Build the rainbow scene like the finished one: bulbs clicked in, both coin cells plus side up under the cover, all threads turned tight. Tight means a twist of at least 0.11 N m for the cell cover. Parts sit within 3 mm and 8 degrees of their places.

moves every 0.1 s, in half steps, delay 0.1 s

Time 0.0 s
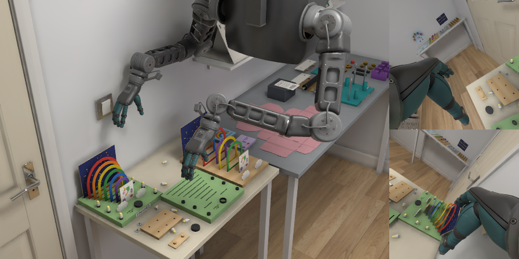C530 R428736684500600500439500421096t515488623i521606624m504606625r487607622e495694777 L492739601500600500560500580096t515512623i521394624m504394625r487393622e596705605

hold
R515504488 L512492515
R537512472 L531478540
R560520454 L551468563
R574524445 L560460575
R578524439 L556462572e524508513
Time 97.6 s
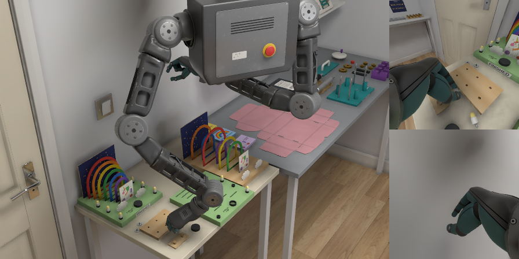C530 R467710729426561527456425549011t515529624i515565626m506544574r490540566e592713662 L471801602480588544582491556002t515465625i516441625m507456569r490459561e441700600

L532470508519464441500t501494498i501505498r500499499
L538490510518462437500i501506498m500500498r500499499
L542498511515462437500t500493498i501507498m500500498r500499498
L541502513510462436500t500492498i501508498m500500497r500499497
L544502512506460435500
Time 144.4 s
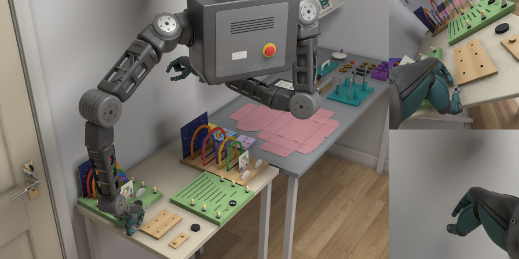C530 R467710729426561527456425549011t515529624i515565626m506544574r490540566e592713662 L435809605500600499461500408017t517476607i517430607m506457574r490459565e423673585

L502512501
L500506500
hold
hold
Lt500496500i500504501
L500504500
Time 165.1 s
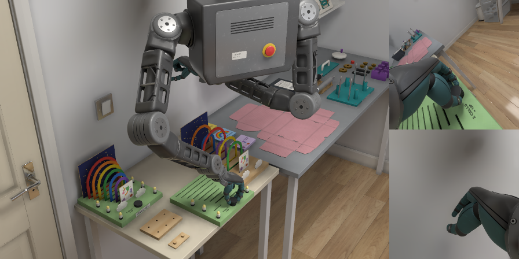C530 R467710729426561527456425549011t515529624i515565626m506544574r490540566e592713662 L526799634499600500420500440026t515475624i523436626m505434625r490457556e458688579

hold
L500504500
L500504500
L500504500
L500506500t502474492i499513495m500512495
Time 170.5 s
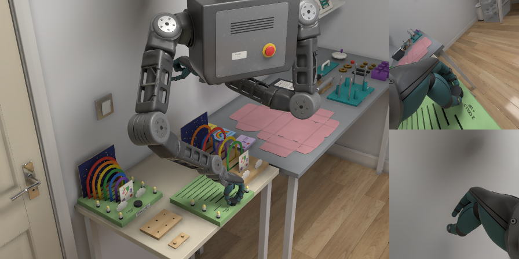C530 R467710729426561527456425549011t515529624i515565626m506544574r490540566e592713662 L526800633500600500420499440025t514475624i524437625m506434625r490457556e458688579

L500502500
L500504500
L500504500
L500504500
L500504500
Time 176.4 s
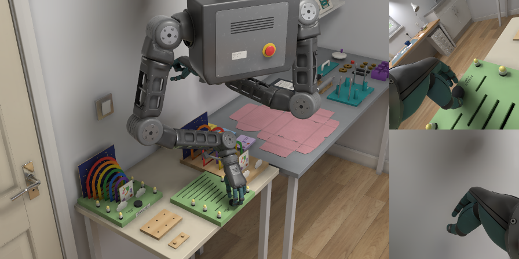C530 R467710729426561527456425549011t515529624i515565626m506544574r490540566e592713662 L525799634499600500448500586038t515480625i524428625m507427625r490459566e449711621

L501500498503390500500
L503500497503390500500
L501500498501390498500
L503500500501392498500e540440396
L506500499501392498500
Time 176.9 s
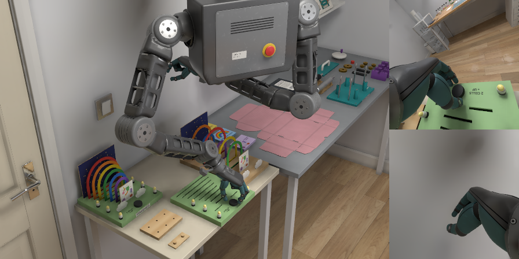C530 R467710729426561527456425549011t515529624i515565626m506544574r490540566e592713662 L525799634499600499400499504038t515480625i524428625m507427625r490459566e445699596

L508498499502390501500
L504498501502390501500
L504500495502390501500
L504502495502392501500
L505504494500406503500
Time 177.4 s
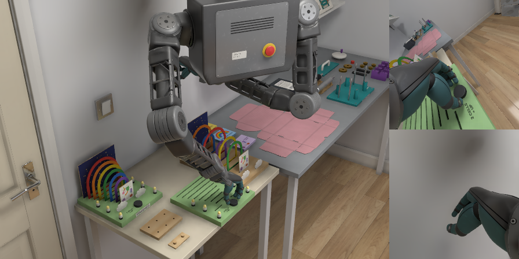C530 R467710729426561527456425549011t515529624i515565626m506544574r490540566e592713662 L525799634500600499440499420038t515480625i524428625m507427625r490459566e473681573

L507506498500422500500e602470508
L506510499500440500500
L503512500499456502500e537500515
L506506499499476502500e522500510
hold
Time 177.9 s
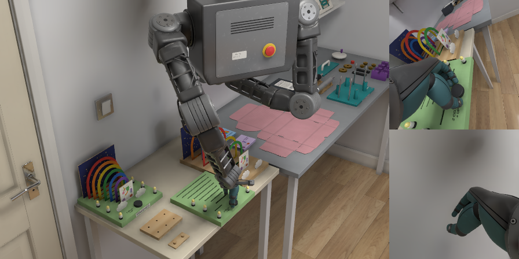C530 R467710729426561527456425549011t515529624i515565626m506544574r490540566e592713662 L526801633500600499493499400038t515480625i524428625m507427625r490459566e496674574

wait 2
L500500500
Lt500494500i499505500m500505500
hold
Lt500494500i500505500m500505500
Lt500500499i500501500m500505500
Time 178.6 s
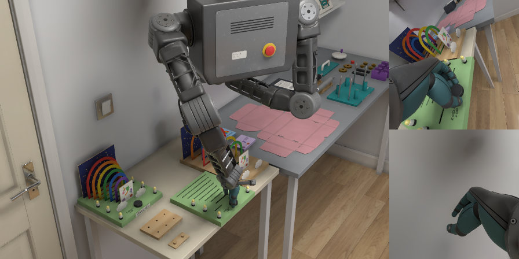C530 R467710729426561527456425549011t515529624i515565626m506544574r490540566e592713662 L526801633500600499494499400031t515476625i524431626m507431625r490459566e497674574

Lm500505500
Lt501488497i499506498m499503498r500500499
Lt502477494i499511497m499507497r500500497
Lt502477494
L500500500500506500500m500508497r500500497
L500500503503544500500i498511497r500500497
L500500503503584500500t503479494m500509497
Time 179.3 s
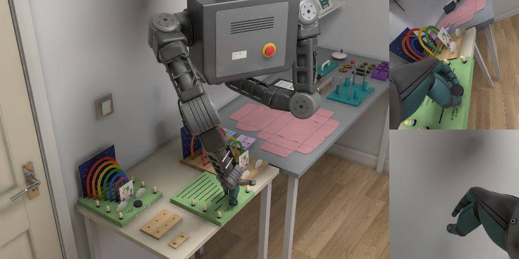C530 R467710729426561527456425549011t515529624i515565626m506544574r490540566e592713662 L526801633500600499493499400026t514474624i524432625m506433625r490459563e497674574

L500500503501608498500t503477493i498512497r500499497
L502500501500612500500t502474492i498513496m500510496
L502500501500614500500t503471490i498514496m500511496r500499497e365564537
L502500501500614500500
L500500500498612499500r500499498e383570580
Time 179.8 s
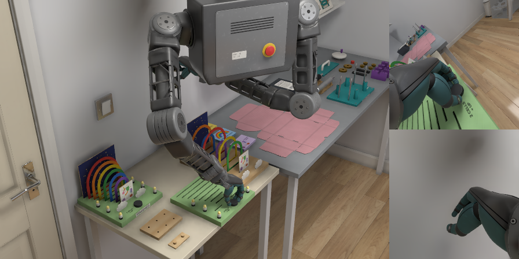C530 R467710729426561527456425549011t515529624i515565626m506544574r490540566e592713662 L525801633499600500419499441026t515474624i524433625m506434625r490458558e469685576

L498500499498612499500t502472490i498515496
L500500497498614499500e442564600
L498500499498614499500
L500500497497612500500
L498500499497612500500
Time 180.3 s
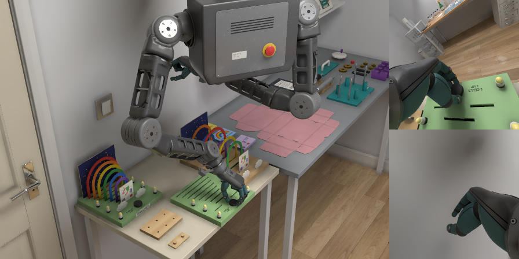C530 R467710729426561528456425549011t515529624i515565626m506544574r490540566e592713662 L525801634500600501406499535026t515473624i524432626m506433625r490457556e449702599

L497502497497614500500m500513495r500499499e525546593
L497500497497612500500
L498500499499612502500
L496500499499612502500
L497500500500612500500
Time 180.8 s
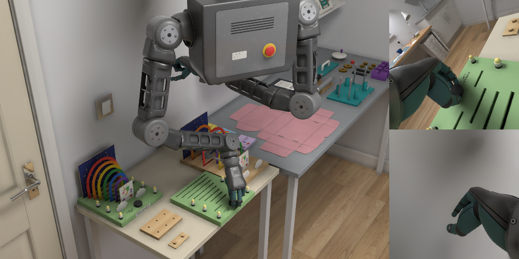C530 R467710729426561528456425549011t515529624i515565626m506544574r490540566e592713662 L526801634500600500479500598026t514473624i524432626m506433625r490456556e455713623

L497500500500610500500
L497500500500610503500t505473490
L497500500500612503500
L496500502500612500500e544500538
L497500503500606500500
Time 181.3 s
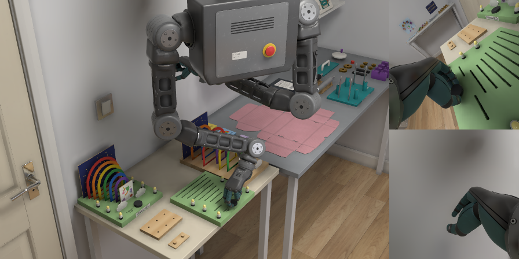C530 R467710729426561527456425549011t515529624i515565626m506544574r490540566e592713662 L526801634500600500571500571026t514473624i524433626m506433625r490456555e468716640

L499500502500584500500
L500500503500558500500
L500500503500530500500
hold
hold
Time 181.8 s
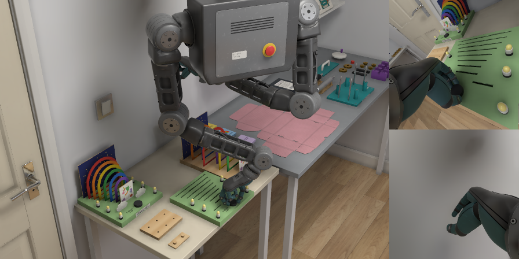C530 R467710729426561527456425549011t515529624i515565626m506544574r490540566e592713662 L526801634499600500599501512026t515474624i524433626m506433625r490456555e473715645

L499500502500500500500
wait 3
Lt504476492i498512496m500510495
Lt502490498i499505499m500504499
Lt500501500i500499500m500499500
Lt500502500i500497500m500497500
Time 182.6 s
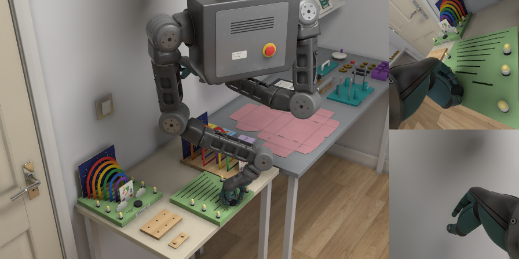C530 R467710729426561527456425549011t515529624i515565626m506544574r490540566e592713662 L526801634499600500599501510026t515475624i524433625m506434625r490456555e473715645

Lt500504500i500495500m500495500
Lt501504500i500495500m500494500r500502504
Lt501503500m500496500r500501505
Lt500501500r500501505
L501500498500496500500t500499500r500501505
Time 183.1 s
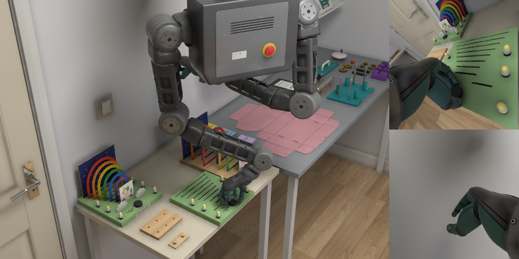C530 R467710729426561527456425549011t515529624i515565626m506544574r490540566e592713662 L525801634499600500599501511038t515480624i524427625m506427625r490458559e473715645

L501496498500464497500r500501505
L503492497500424497500r500501504
L501490498500398500500
L501490498500390500500r500501501
L500494500500390500500
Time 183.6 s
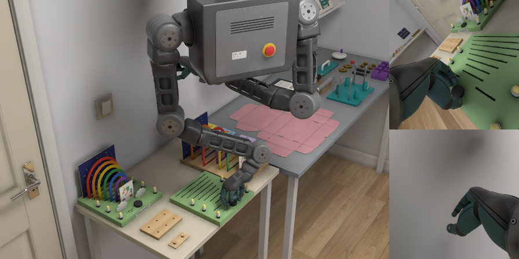C530 R467710729426561527456425549011t515529624i515565626m506544574r490540566e592713662 L526800634500600500585500553038t515479624i524427625m506427625r490459565e469716641

L497498500500392500500
L500500500500392500500
L500500500500392500500
L500500500500390500500
L500500500500392500500e457472414
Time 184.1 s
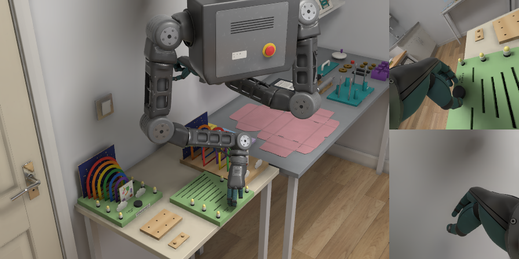C530 R467710729426561527456425549011t515529624i515565626m506544574r490540566e592713662 L526799634499600499504501600038t515479624i524427625m506427625r490460566e458714628

L501500498501392498500
L501500498503392500500
L500500500502392501500
L501498498500392500500e490448404
L504498498501390498500
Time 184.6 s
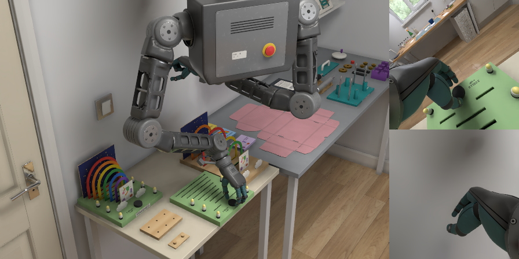C530 R467710729426561527456425549011t515529624i515565626m506544574r490540566e592713662 L525799634499600499420500559038t515479624i524427625m506427625r490460566e449705606

L503500497503390500500
L503500500503392500500e552436404
L504500498503392500500
L507500498501390498500
L505500497500390500500
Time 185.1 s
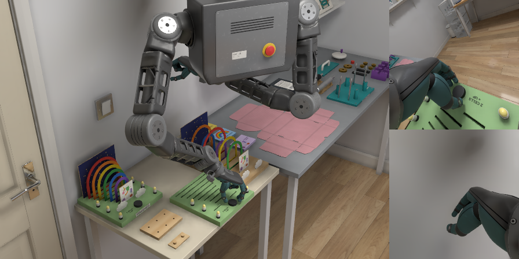C530 R467710729426561527456425549011t515529624i515565626m506544574r490540566e592713662 L525799634500600499406500467038t515479624i524427625m506427625r490460566e458690582

L504500498502392501500
L505500497500392503500
L504502498500396503500e634454503
L508506499500400500500e597476517
L507510501502402501500e562500525
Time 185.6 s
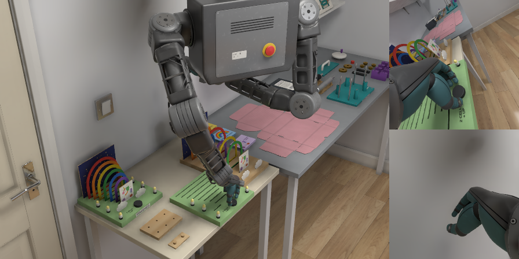C530 R467710729426561527456425549011t515529624i515565626m506544574r490540566e592713662 L525799633500600500473500404038t515479624i524427625m506427625r490460566e491675572

L507510501500398500500e541520528
L506508499499416502500e525522526
L503504500499456502500e511516514
hold
L502500501500500500500
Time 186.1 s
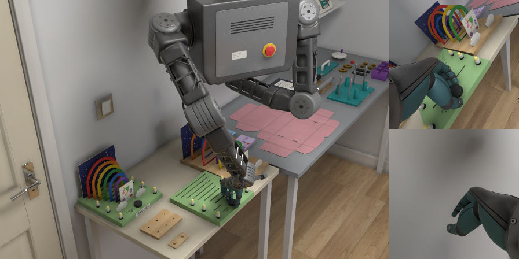C530 R467710729426561527456425549011t515529624i515565626m506544574r490540566e592713662 L525801633499600500544500410038t515479624i524427625m506427625r490460566e500677578

hold
hold
Lt500495500i500505500m500504500
hold
Lt500495500i500506500m500504500
